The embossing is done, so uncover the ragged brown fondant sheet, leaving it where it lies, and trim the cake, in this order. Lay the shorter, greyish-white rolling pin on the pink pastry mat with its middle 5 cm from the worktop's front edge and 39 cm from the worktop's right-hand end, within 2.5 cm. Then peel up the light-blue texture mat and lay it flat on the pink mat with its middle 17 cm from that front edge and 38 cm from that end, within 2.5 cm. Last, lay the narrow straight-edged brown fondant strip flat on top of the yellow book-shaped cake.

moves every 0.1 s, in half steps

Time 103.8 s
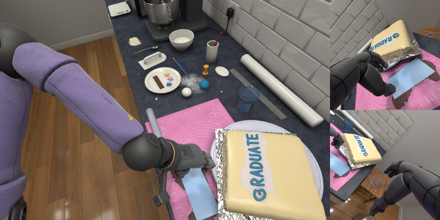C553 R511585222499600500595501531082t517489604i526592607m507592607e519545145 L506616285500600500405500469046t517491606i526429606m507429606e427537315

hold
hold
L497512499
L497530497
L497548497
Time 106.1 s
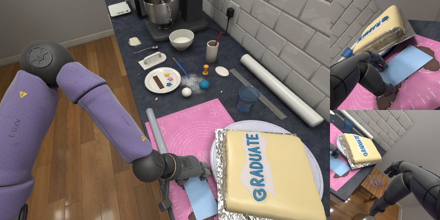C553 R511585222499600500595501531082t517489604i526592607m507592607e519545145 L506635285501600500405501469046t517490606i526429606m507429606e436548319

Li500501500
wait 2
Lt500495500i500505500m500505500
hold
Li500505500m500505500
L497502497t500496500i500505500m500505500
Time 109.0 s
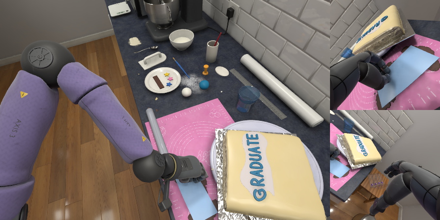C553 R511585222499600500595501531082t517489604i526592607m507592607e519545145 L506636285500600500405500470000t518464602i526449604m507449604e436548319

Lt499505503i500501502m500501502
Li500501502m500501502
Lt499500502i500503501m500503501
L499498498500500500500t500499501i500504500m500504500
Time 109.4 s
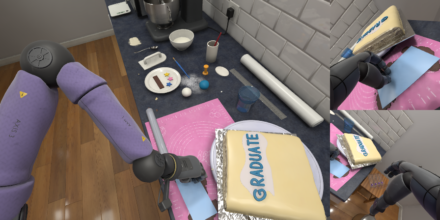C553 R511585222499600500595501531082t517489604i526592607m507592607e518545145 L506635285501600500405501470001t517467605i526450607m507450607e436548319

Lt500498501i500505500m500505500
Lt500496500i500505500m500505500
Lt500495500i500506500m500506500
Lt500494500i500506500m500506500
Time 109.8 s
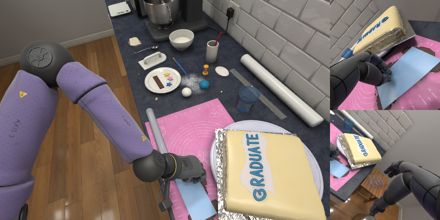C553 R511585222499600500595501531082t517489604i526592607m507592607e519545145 L507635285501600500405501470000t517465606i526454608m507454608e436548319

Lt500497500i500503499m500503499
L495492497500498500500t500514499i500485498m500487499
L495484497500496500500t500525498i500475497m500473498
L492478501500494500500t500526498i500473497m500478498
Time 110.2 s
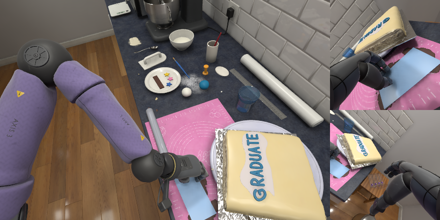C553 R511585222499600500595501531082t517489604i526592607m507592607e519545145 L506633285501600500405501468025t517478606i526438607m507438607e435547319

L484480503502492499500t500516499i500486499m500487499
L478488503501492497500t500506500i500497500m500497500
L476496504499494498500
L482498504500496500500
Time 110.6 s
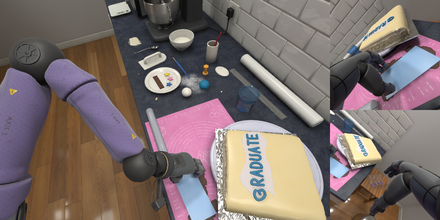C553 R511585222499600500595501531082t517489604i526592607m507592607e518545145 L502632286501600500407501463043t517489606i526430606m507430606e431547320

hold
hold
hold
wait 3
L499504498
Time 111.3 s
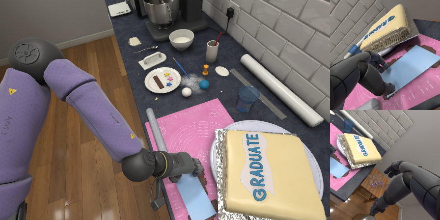C553 R511585222499600500595501531082t517489604i526592607m507592607e519545145 L501632286501600501407502463043t517489606i526431606m507431606e431547320

L499512498
L497514499
L497514499
L497512497
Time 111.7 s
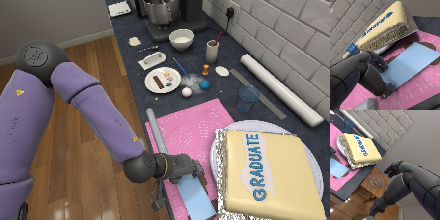C553 R511585222499600500595501531082t517489604i526592607m507592607e519545145 L501635286501600501407502463043t517489606i526431606m507431606e432549321

L499508498
hold
L497504499
Li500500501m500500501
L497504497t500499500
Lt500494500i500505501m500505501
Li500505500m500505500
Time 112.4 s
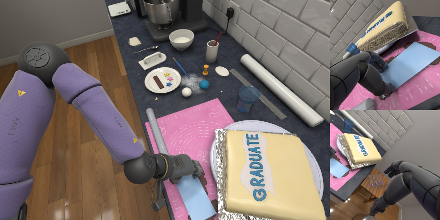C553 R511585222499600500595501531082t517489604i526592607m507592607e519545145 L502636286502600501407502463041t517489606i526432607m507432607e433550321

Li500505500m500505500
Lt500495500i500506500m500506500
Lt500495500
hold
Lt500495499i500501499
Li500504499m500503499
Lt501489499i500508498m500505499
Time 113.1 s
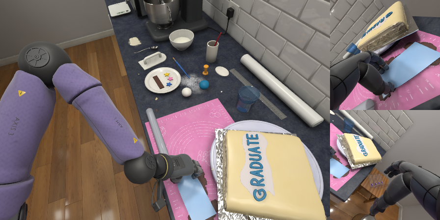C553 R511585222499600500595501531082t517489604i526592607m507592607e519545145 L502635286502600501407503463035t516486606i526435607m507435607e433550321

Lt501484497i500512496m500507498
Li500512497m500507498
Lt501486497i500512497m500507499
Lt501488497m500506499
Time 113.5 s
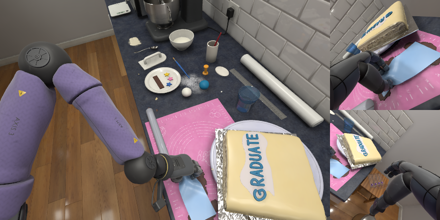C553 R511585222499600500595501531082t517489604i526592607m507592607e519545145 L502636286502600501407502463022t517478605i526440606m507440606e433550321

Lt501490498
Lt501494499i500507499m500504500
hold
Lt501490498i500510498m500505499
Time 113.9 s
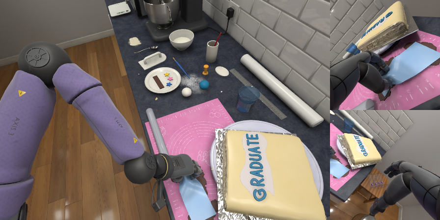C553 R511585222499600500595501531082t517489604i526592607m507592607e519545145 L502635286502600501407503463019t517477605i526442606m507442606e433550321

Lt501489498i500511497m500506499
Lt501489497
Lt501489497i500511497m500506499
Lt501489497
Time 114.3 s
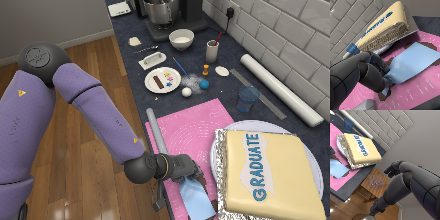C553 R511585222499600500595501531082t517489604i526592607m507592607e519545145 L502635286502600501407503463013t517474604i526445606m507444606e433550321

Lm500505499
Li500510497m500505499
Lt501490497m500505499
hold
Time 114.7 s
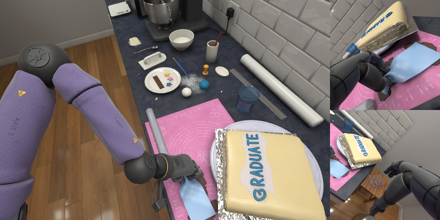C553 R511585222499600500595501531082t517489604i526592607m507592607e519545145 L502635286502600501407503463010t518472604i526447606m507447606e433550321

Lt500490497i500509497m500505499
Li500509497
Lt500490497
Li500509497m500504499
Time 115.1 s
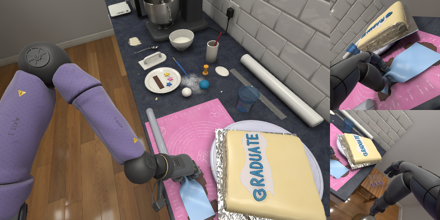C553 R511585222499600500595501531082t517489604i526592607m507592607e519545145 L502635286502600501407503463006t517470604i526448606m507448606e433550321

Lm500504499
L495504497t501491497
L496494499m500504499
L494484500t501491497i500508497
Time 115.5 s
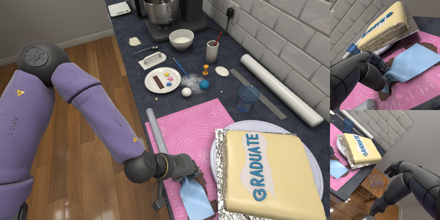C553 R511585222499600500595501531082t517489604i526592607m507592607e519545145 L502635287502600501407502463003t517468603i526450605m507450605e432549321

L496476499i500508497
L496470499t501492498m500503499
L497460503i500507497
L497448509t500492498i500507497m500503499
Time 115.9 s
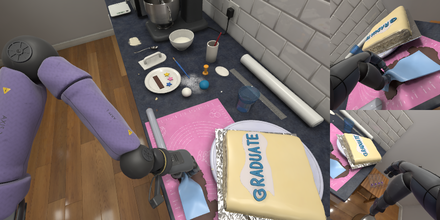C553 R511585222499600500595501531082t517489604i526592607m507592607e518545145 L501628288501600501407502463000t518466603i526451605m507451605e428546320

L493432523
L490424539i500508497
L490428558m500504499
L493442572t501492497
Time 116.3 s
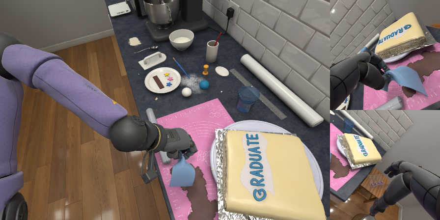C553 R511585222499600500595501531082t517489604i526592607m507592607e519545145 L499613298502600500407502463000t517466604i526452605m507452605e415542320

L505460583i500508497
L515476588
L524488589t501491497
L528498590m500504499
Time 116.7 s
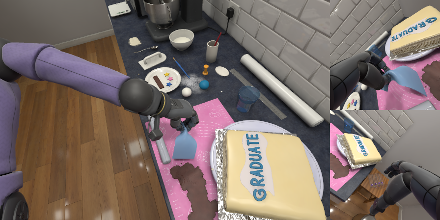C553 R511585222499600500595501531082t517489604i526592607m507592607e519545145 L503609317501600500407501463000t518466604i526452606m507452606e409545322

L527508588
L524520583i500509496
L516542573
L512560561t501490497
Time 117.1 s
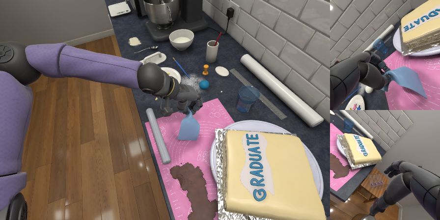C553 R511585222499600500595501531082t517489604i526592607m507592607e519545145 L508616335501600500407501463000t518466604i526452606m507452606e413550325

L505568547m500504498
L501564534501502502500
L497550522i500509496m500505498
L498534511
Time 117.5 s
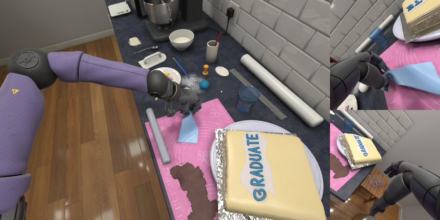C553 R511585222499600500595501531082t517489604i526592607m507592607e519545145 L509629342500600500407500464000t518466604i526452606m507452606e418556327

L496524506
L495520504t501489496
L496510501
L497502499
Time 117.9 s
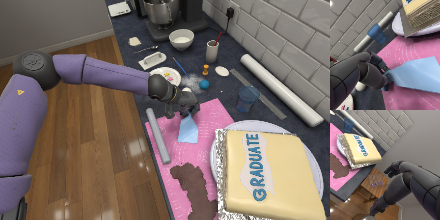C553 R511585222499600500595501531082t517489604i526592607m507592607e519545145 L509633344500600500407500464000t517466604i526453606m507453606e419558327

Li500509496
hold
Lt501490496m500504498
Lt500500499i500499500m500495501
Lt499519503i500481502m500479502
Lt499532502i500469501m500468501
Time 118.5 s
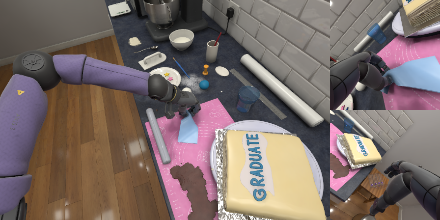C553 R511585222499600500595501531082t517489604i526592607m507592607e519545145 L509633344500600500407500464018t517476606i526443608m507443608e419558327

Lt500532500i500469499m500471499
Lt501526497i500478497m500477497
Lt501513498i500492499m500491499
Lt500502500i500499500m500499500
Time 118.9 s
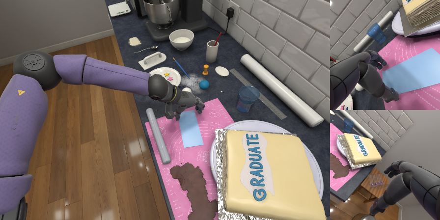C553 R511585222499600500595501531082t517489604i526592607m507592607e519545145 L509633344500600500407500464073t517505605i526417606m507417606e419558327

Lt500497501
hold
Lt500497500
hold
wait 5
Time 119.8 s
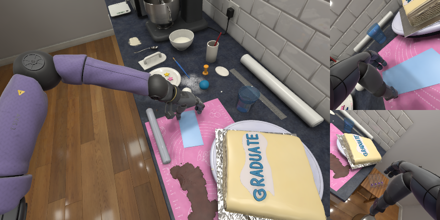C553 R511585222499600500595501531082t517489604i526592607m507592607e519545145 L509633344500600500407500464066t517500606i526418607m507418607e419558327

L499488498
L499478498
L499470496
L497464497499498498500
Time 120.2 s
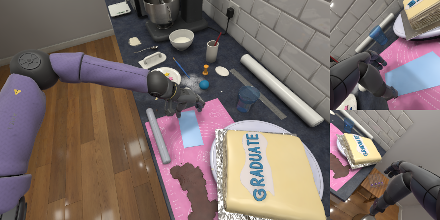C553 R511585222499600500595501531082t517489604i526592607m507592607e519545145 L509629344500600500407500464066t517500606i526419607m507419607e418557327

L494456502500490500500
L492450509500482500500
L487450517502474499500
L481460525502466499500
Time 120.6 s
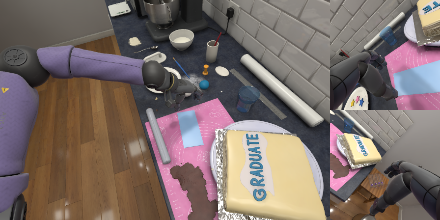C553 R511585222499600500595501531082t517489604i526592607m507592607e519545145 L507620347501600500414501449066t517500606i526419607m507419607e415553326

L475472534500462500500
L472484537500462500500
L471492539501462502500
L472496541501462502500
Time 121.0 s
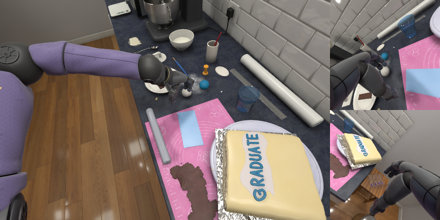C553 R511585222499600500595501531082t517489604i526592607m507592607e519545145 L501617356500600500432500427066t517500606i526419607m507419607e414551325

L472500541500462500500
L472500541502462499500
L470500542502462499500
L470500542500462500500
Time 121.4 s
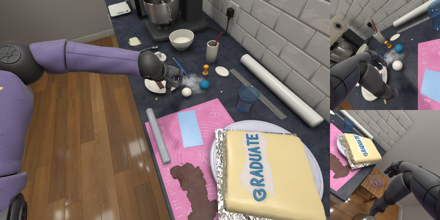C553 R511585222499600500595501531082t517489604i526592607m507592607e519545145 L496618366501600500456501410066t517500606i526419607m507419607e414550324

L471500539501462502500
L471498539501462502500
L471498539500462500500
L469500540502462499500
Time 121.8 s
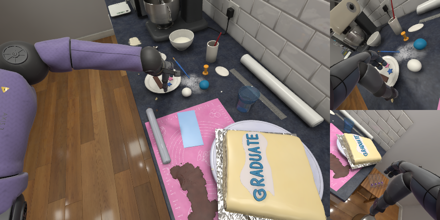C553 R511585222499600500595501531082t517489604i526592607m507592607e519545145 L490619375500600500483500401066t517500606i526419607m507419607e417550324

L470500542502462499500
L472498541500462500500
L472498541501462502500
L472498541503462501500
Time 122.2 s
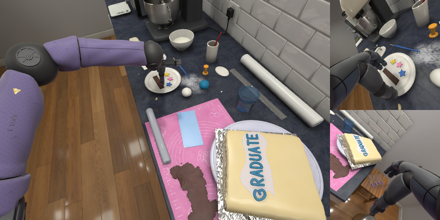C553 R511585222499600500595501531082t517489604i526592607m507592607e519545145 L484619385500600500512500401066t517500606i526419607m507419607e422551324

L471498539502462499500
L471498539500464500500
L474498534500468500500
L479498526502474499500
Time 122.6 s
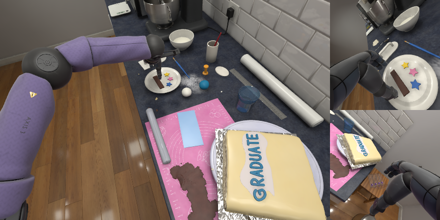C553 R511585222499600500595501531082t517489604i526592607m507592607e519545145 L478620393500600500537500407066t517500606i526419607m507419607e428555324

L489498512502486499500
L494496502
hold
L499496496500500500500
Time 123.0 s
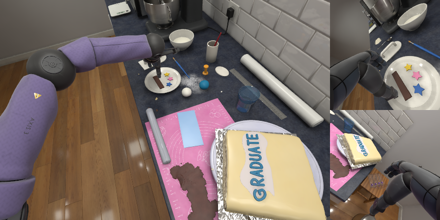C553 R511585222499600500595501531082t517489604i526592607m507592607e519545145 L478620395500600500541500409066t517500606i526419607m507419607e430556324

L499496496
L499498496
L500512494
L501530491
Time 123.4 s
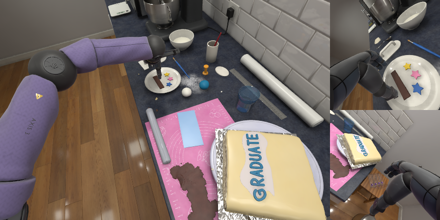C553 R511585222499600500595501531082t517489604i526592607m507592607e519545145 L478623394500600500541500409066t517500606i526419607m507419607e430557325

L501544491503498501500
L501548491
L502538493
L499522496
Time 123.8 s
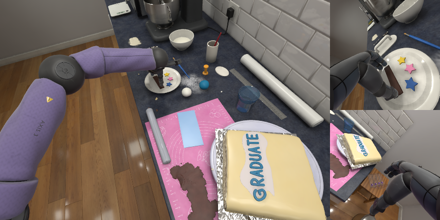C553 R511585222499600500595501531082t517489604i526592607m507592607e519545145 L479632393499600501542501409066t517500606i526419607m507419607e433561325

L499512496
L497510497
L499504496
hold
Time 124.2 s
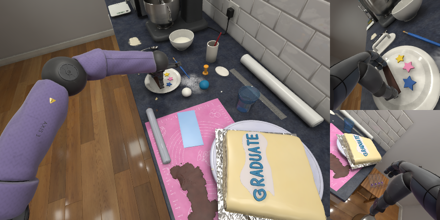C553 R511585222499600500595501531082t517489604i526592607m507592607e519545145 L479635393499600501542501409066t517500606i526419607m507419607e433562325

L499496496
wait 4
L496494495
Le508498497
hold
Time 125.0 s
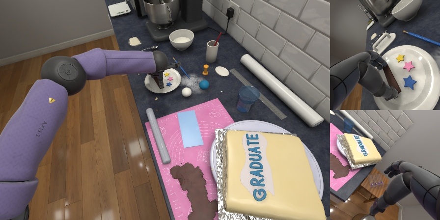C553 R511585222499600500595501531082t517489604i526592607m507592607e519545145 L478635393499600501542501409066t517500606i526419607m507419607e433561325

hold
hold
L497498497
L497500497
hold
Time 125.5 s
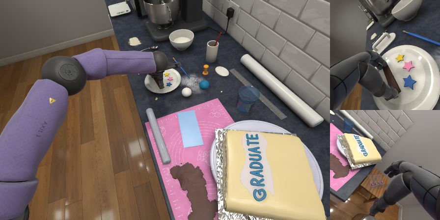C553 R511585222499600500595501531082t517489604i526592607m507592607e519545145 L478635393499600501542501409066t517500606i526419607m507419607e434561325

L499498496
hold
hold
L499498498t499501500
L499500498
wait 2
Lt500495500i500505500m500505500
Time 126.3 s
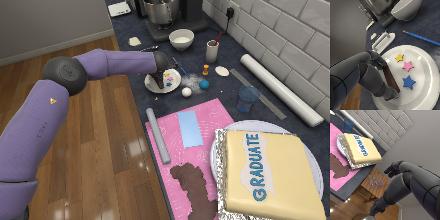C553 R511585222499600500595501531082t517489604i526592607m507592607e519545145 L479635393500600501542501409067t516501606i526419607m507419607e434562325

hold
Lt501495500i500505500m500505500
Lt501495500i500505500m500505500
Lt501494500i500505500m500505500
Li500505500m500505500
Lt500496500i500502500m500501500
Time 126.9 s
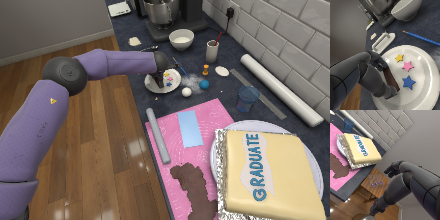C553 R511585222499600500595501531082t517489604i526592607m507592607e519545145 L479635393499600501542501409055t517495605i526425607m507425607e434562325

Lt500494500i500503500m500502500
Li500503500
Li500504500m500502500
Lt500495500m500502500
Li500504500m500503500
Lt500495500
Li500504500
Lt500499501i500501500m500499500
Lt500505501i500495500m500495500
Lt500509500i500492500m500492500
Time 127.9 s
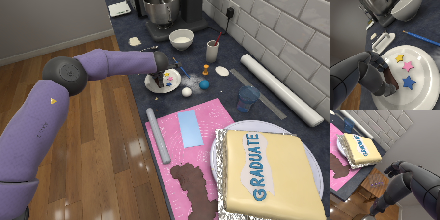C553 R511585222499600500595501531082t517489604i526592607m507592607e519545145 L479635393499600501542501409050t516492606i526426607m507426607e434562325

Lt500510500i500492500m500492500
Lt501509499i500493500m500495500
Lt501507499m500497500
Lt500502500m500498500
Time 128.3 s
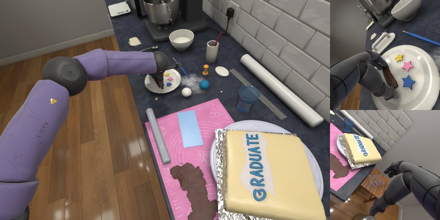C553 R511585222499600500595501531082t517489604i526592607m507592607e519545145 L479635393499600501542501409067t517502606i526419607m507419607e434562325

Lt500499500i500497500
hold
hold
hold
L497492497i500499500m500501500
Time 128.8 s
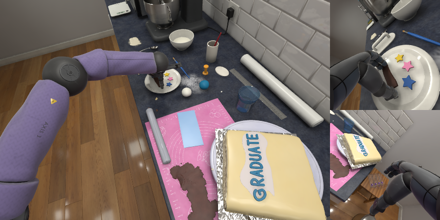C553 R511585222499600500595501531082t517489604i526592607m507592607e519545145 L479635393499600501542501409067t517501606i526418607m507418607e434562325

L497486497
Li500500499
Li500501500
L499494496
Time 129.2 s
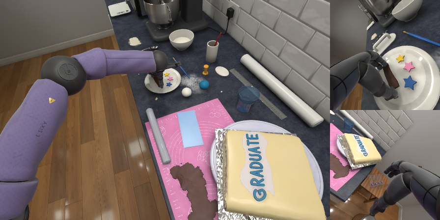C553 R511585222499600500595501531082t517489604i526592607m507592607e519545145 L478634393499600501542501409067t517501606i526418606m507418606e434561325

hold
hold
hold
L495496504t500495500i500505500m500505500
L492494509
